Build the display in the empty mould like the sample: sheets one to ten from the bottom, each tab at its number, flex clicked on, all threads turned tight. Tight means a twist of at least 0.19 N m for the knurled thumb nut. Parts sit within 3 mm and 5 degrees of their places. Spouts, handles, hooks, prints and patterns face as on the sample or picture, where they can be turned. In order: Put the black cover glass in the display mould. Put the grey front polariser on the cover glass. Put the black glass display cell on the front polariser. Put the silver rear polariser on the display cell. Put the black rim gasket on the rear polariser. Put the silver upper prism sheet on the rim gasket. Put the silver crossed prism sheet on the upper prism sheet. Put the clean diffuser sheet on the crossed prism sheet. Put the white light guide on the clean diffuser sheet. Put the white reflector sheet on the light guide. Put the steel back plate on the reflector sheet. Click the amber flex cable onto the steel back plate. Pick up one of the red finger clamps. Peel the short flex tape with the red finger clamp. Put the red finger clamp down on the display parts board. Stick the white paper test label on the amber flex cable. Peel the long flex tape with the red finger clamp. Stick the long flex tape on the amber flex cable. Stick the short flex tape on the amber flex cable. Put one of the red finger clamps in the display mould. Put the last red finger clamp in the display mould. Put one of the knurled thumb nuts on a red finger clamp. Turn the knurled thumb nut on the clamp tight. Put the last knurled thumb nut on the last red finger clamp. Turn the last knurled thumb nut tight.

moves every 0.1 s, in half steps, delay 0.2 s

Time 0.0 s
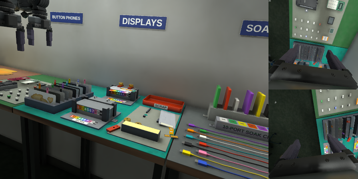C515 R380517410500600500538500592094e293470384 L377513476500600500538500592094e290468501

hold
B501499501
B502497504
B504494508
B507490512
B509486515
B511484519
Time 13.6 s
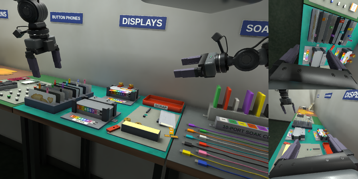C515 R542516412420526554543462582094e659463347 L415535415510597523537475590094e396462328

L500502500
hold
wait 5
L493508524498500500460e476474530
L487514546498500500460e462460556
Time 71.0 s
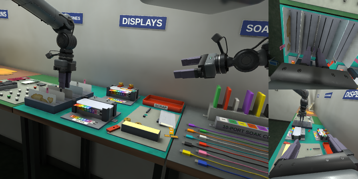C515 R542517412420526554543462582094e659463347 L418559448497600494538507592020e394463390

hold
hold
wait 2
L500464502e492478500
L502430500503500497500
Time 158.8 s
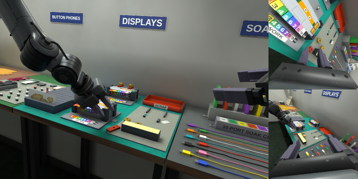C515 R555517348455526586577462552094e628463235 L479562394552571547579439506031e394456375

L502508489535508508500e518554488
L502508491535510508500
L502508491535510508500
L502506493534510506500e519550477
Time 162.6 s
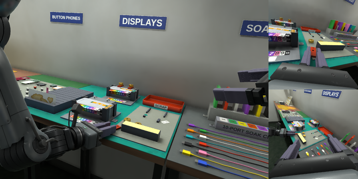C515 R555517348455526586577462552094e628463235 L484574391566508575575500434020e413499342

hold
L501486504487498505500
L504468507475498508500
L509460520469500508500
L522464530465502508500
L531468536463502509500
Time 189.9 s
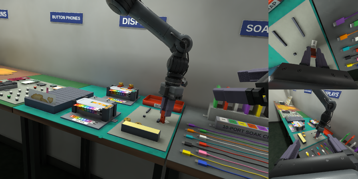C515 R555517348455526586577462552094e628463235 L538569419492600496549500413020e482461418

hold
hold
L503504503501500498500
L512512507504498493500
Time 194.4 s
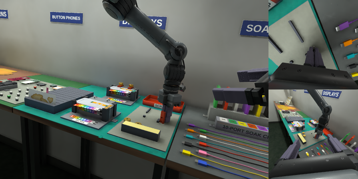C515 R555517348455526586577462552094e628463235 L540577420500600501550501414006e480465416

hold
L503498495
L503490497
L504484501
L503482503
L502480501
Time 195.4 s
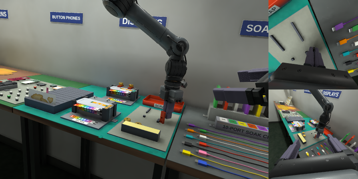C515 R555517348455526586577462552094e628463235 L540572420500600500550501413006e479462417

L500500500
L502496500
L504468501
L505438503500498498500
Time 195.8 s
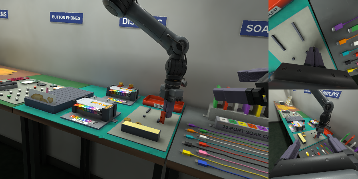C515 R555517348455526586577462552094e628463235 L540572420500600500550501413006e479462417

L489442505500488500500
L472462503498476500500
L460482497498468500500
L456494496500464500500
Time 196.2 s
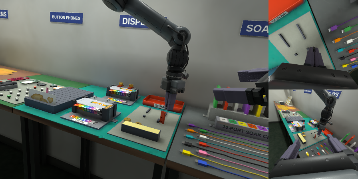C515 R555517348455526586577462552094e628463235 L540562421500600501553500415006e476457420

L454500497500464500500
L452500497500464500500e454500499
L452500499500462500500e454496499
L452500499500462500500e453502495
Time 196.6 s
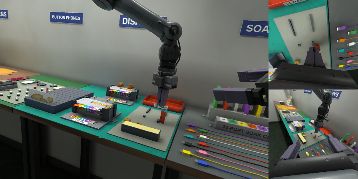C515 R555517348455526586577462552094e628463235 L531559420500600500573500432006e465457420

L452500497500464500500e453504493
L453500495500464500500
L452500497498464500500
L452500499498464500500
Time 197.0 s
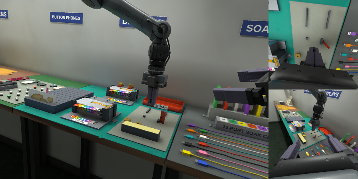C515 R555517348455526586577462552094e628463235 L520559420500600500590500456006e454457419

L452500499500462500500
L454500497500462500500
L452500497500464502500
L452498497500464502500
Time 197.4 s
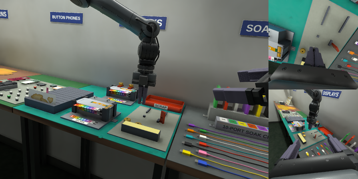C515 R555517348455526586577462552094e628463235 L510559419500600500599500483006e444457416

L454498497500462500500
L454500497500462500500
L452500499500464500500
L452500497500464500500
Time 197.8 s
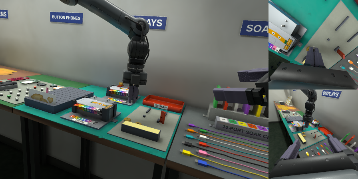C515 R555517348455526586577462552094e628463235 L499559418500600500599500512006e434457413

L452500497500464500500
L454500497500464500500
L454498499500462500500
L452498499500462500500
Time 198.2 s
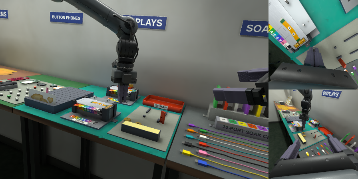C515 R555517348455526586577462552094e628463235 L489559418500600500592500539006e424456408

L452500497500464500500e464484478
L452500497500464500500
L454500499500462500500
L454502497500462500500
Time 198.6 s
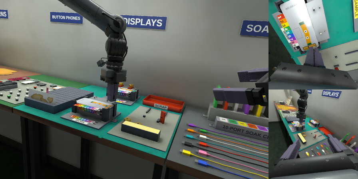C515 R555517348455526586577462552094e628463235 L478558417500600500577500564006e415454402

L454504497500464500500
L454506497500466500500
L458510498500468500500
L467514500500474500500
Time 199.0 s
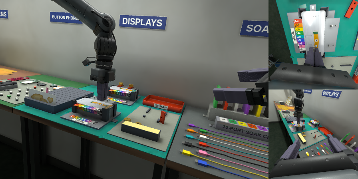C515 R555517348455526586577462552094e628463235 L468559417500600500555500583006e408452396

L482510500500486500500
hold
hold
hold
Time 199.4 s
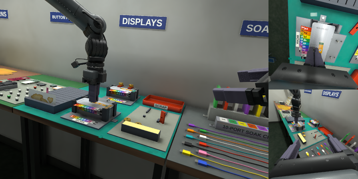C515 R555517348455526586577462552094e628463235 L461561417500600500539500592006e404451392

hold
L502506500
L502514500
L501516498
L501512498
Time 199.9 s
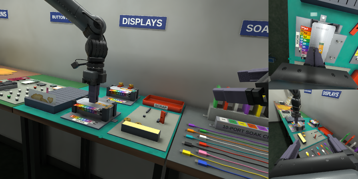C515 R555517348455526586577462552094e628463235 L461562417500600500539500592006e404451392

hold
L500502500
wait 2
L500500500500498500503
hold
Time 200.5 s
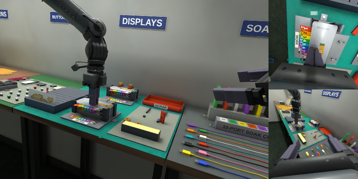C515 R555517348455526586577462552094e628463235 L461564416500600500539500592006e405453393

L500502500500500500507
hold
L500500500500500500503
hold
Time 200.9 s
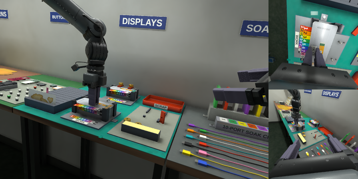C515 R555517348455526586577462552094e628463235 L461564416500600500538500592013e405453393

L500500500500500500503
hold
L500500500500500500503
hold
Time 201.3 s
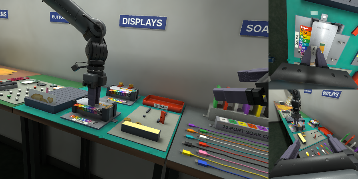C515 R555517348455526586577462552094e628463235 L461564416500600500538500592019e405453393

L500500500500500500503
hold
L500492500
L500482500
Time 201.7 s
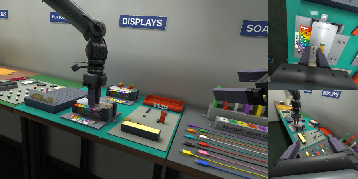C515 R555517348455526586577462552094e628463235 L461564416500600500538500592025e405453393

L506478499
L515480494
L517488494
L509496496
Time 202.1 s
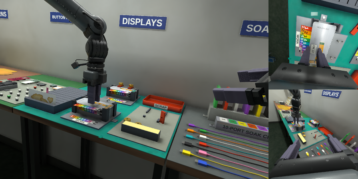C515 R555517348455526586577462552094e628463235 L461562416500600500538500592025e404452393

hold
hold
hold
hold
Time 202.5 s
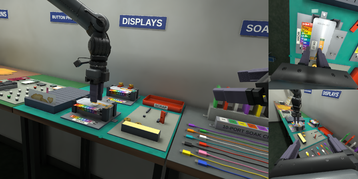C515 R555517348455526586577462552094e628463235 L464560415500600500538500592025e405452393

L493508504500500500474
L487516507
L487518505
L492518502
L496518501
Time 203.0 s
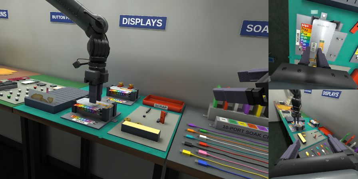C515 R555517348455526586577462552094e628463235 L463561416500600500538500592025e404452393

L500516500
hold
L500506500
hold
